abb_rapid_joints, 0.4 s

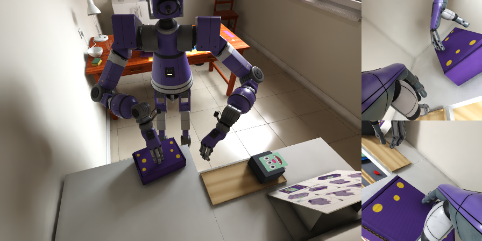R joints 44 35 -53 115 26 -73 34, 425 -62 900, -3 -2 -100, 90 44 -4, 96, tips 15 -10 123, 21 104 125, 4 114 124, -13 105 122. L joints 32 55 -35 110 61 -37 -25, 468 183 925, 32 -6 -94, -56 79 -24, 14, tips 15 -32 124, 21 -61 125, 4 -61 125, -12 -62 122. Torso joints 510. Base. Camera 893 65 1644, -67 -1 -75, 0 100 -1
T_ROB_R: MoveAbsJ [44.2,34.7,-53.2,115.1,26.1,-73.3,33.8], vmax, fine, tool0;
T_ROB_R: g_MoveTo 96.0;
T_ROB_R: Set_thumb [15.2,-10.4,123.4];
T_ROB_R: Set_index [21.1,103.8,124.5];
T_ROB_R: Set_middle [3.5,114.4,124.2];
T_ROB_R: Set_ring [-12.7,105.1,121.8];
T_ROB_L: MoveAbsJ [32.0,54.8,-35.4,109.8,60.9,-37.4,-24.7], vmax, fine, tool0;
T_ROB_L: g_MoveTo 13.9;
T_ROB_L: Set_thumb [14.7,-32.3,124.2];
T_ROB_L: Set_index [20.9,-61.0,125.1];
T_ROB_L: Set_middle [4.4,-61.4,125.0];
T_ROB_L: Set_ring [-12.1,-61.6,121.6];
Set_torso [509.6];
Set_base [0.0,0.0,0.0];

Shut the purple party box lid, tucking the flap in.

T_ROB_R: MoveAbsJ [27.1,40.2,-50.3,120.6,1.3,-49.1,42.5], vmax, fine, tool0;
T_ROB_R: Set_thumb [15.3,-10.5,123.4];
T_ROB_R: Set_index [21.1,104.8,124.6];
T_ROB_R: Set_middle [3.5,105.1,125.3];
T_ROB_R: Set_ring [-12.6,104.4,121.7];
T_ROB_L: MoveAbsJ [32.1,54.8,-35.5,109.6,61.2,-37.4,-24.9], vmax, fine, tool0;
T_ROB_L: g_MoveTo 14.1;
T_ROB_L: Set_thumb [14.8,-31.7,124.3];
T_ROB_L: Set_index [21.0,-61.7,124.9];
Set_base [-0.2,-0.1,0.0];
